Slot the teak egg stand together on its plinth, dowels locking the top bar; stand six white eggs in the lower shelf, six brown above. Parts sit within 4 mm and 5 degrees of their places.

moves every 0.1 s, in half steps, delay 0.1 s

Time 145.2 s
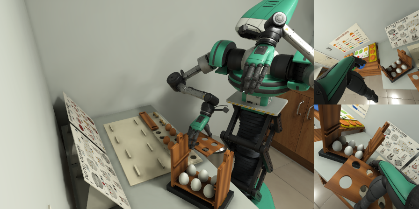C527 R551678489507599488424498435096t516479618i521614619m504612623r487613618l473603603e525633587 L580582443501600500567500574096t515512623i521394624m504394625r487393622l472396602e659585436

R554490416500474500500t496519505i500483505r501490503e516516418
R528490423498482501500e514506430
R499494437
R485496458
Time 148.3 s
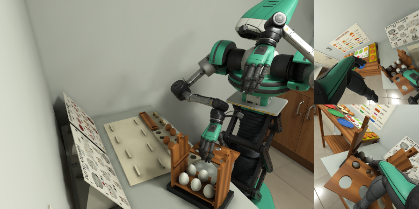C527 R560675465511599490436499423096t517478618i521613620m504612623r488612618l472605602e530636564 L580582443501600500567500574096t515512623i521394624m504394625r487393622l472396602e659585435

R495498491
R495498494
hold
Rt497520505r500489504
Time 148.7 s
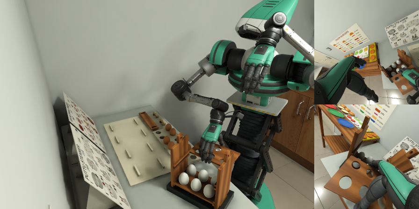C527 R560675464511599490437499423096t516478618i521613620m504612623r488612618l472605602e530636564 L580582443501600500567500574096t515512623i521394624m504394625r487393622l472396602e659585436

hold
R500498500
R505498504m500489502r500487504l501499501
R506498508
R506500508l500501499
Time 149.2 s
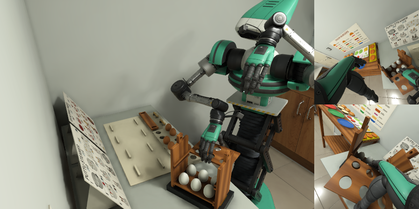C527 R560675464511599490437499423096t516478618i521613620m504612623r487612619l472605602e530636564 L580582443501600500567500574096t515512623i521394624m504394625r487393622l472396602e659585436

hold
hold
hold
hold
R498498496t495520505m501489501r502487504l498503498
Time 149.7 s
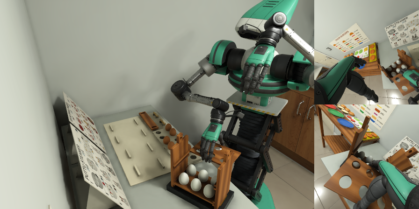C527 R561675465510599490436499423096t517478618i521613620m504612623r487612619l473603603e530637564 L580582443501600500567500574096t515512623i521394624m504394625r487393622l472396602e659585435

R496498493
R494498492
R495498494
hold
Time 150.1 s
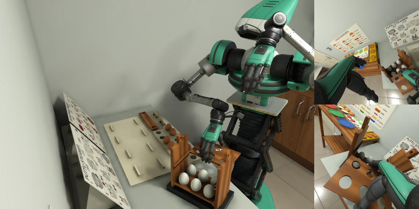C527 R560675464511599490437499423096t516478618i521613620m504611623r488612619l472603603e530636564 L580582443501600500567500574096t515512623i521394624m504394625r487393622l472396602e659585435

hold
hold
R503500505
R507500510
Rt495520505r500486504l500502499
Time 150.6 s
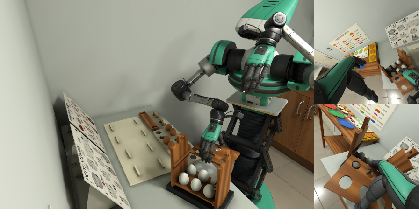C527 R560675464510599490437499423096t516478618i521613620m504612623r488612619l472603603e530636564 L580582443501600500567500574096t515512623i521394624m504394625r487393622l472396602e659585436

R505498504
hold
hold
R499500498501498502500
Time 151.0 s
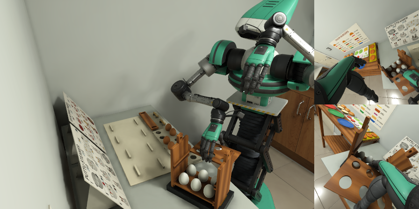C527 R561675465510599490436499423096t516478618i521613620m504612623r487612620l472605602e530637564 L580582443501600500567500574096t515512623i521394624m504394625r487393622l472396602e659585435

R497500499502498504500
hold
R500498500
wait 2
R499498498
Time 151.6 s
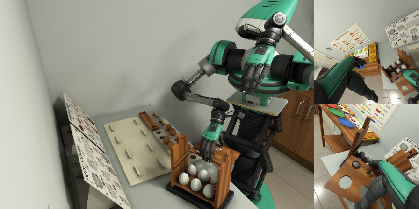C527 R560675465509599491437498422096t516478618i521613620m504612623r487612620l472605602e530636564 L580582443501600500567500574096t515512623i521394624m504394625r487393622l472396602e659585435

R497498495
R494498492
R494498492e495492496
R495498496
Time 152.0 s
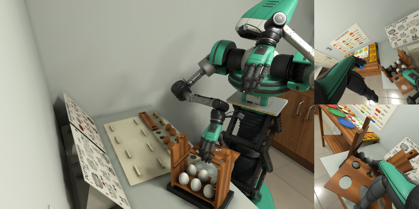C527 R560675464509599491437498422096t516478618i521613620m504612623r487612620l472605602e530636563 L580582443501600500567500574096t515512623i521394624m504394625r487393622l472396602e659585435

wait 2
R500498500
hold
R501500497500498500500
R501500497499498498500
R501500497
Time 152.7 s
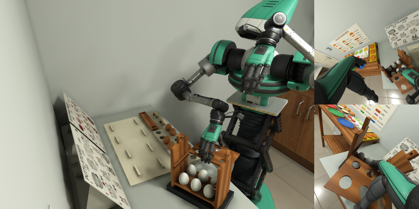C527 R559675463509599491438498422096t516478618i521613620m504612623r487612620l472605602e530635563 L580582443501600500567500574096t515512623i521394624m504394625r487393622l472396602e659585436

R498500496
R497500495
hold
R496498497
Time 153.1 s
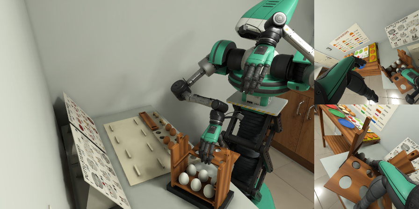C527 R559675462510599490438499422096t516478618i521613620m504611623r487611620l472605602e530635563 L580582443501600500567500574096t515512623i521394624m504394625r487393622l472396602e659585436

R497498499t493520505i500483505r502487504l500501499
hold
hold
hold
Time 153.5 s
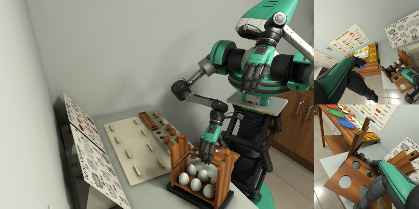C527 R559675462510599490437499422096t517477618i521613620m504611623r487611620l473604603e530635562 L580582443501600500567500574096t515512623i521394624m504394625r487393622l472396602e659585436

R500498500501498502500
hold
Rt491521505r502486504
R499498498
hold
R499498498501498502500i501484505m502489502r502488503
hold
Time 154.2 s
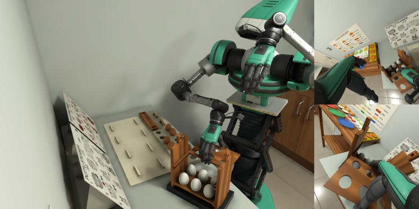C527 R559675462509599491437498422096t517477618i521612620m504611623r487611620l473603603e530635562 L580582443501600500567500574096t515512623i521394624m504394625r487393622l472396602e659585436

R500496500
hold
hold
hold
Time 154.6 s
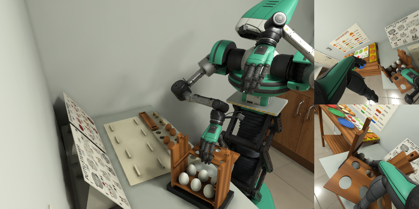C527 R559674462509599491438498422096t515477618i522612620m505611623r488612620l473603603e530635562 L580582443501600500567500574096t515512623i521394624m504394625r487393622l472396602e659585435

R500498500
R500498500501500502500
hold
hold
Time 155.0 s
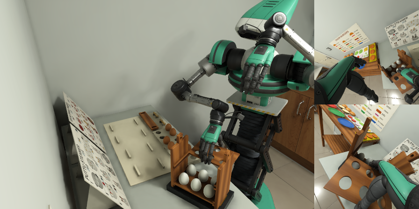C527 R559674462508599492438498422096t514477618i522612620m505611623r488612620l473603603e530635562 L580582443501600500567500574096t515512623i521394624m504394625r487393622l472396602e659585435

R491500491500498500500t495520505m500489501r501486504
R483500480
R476500470t496520505
R474500466
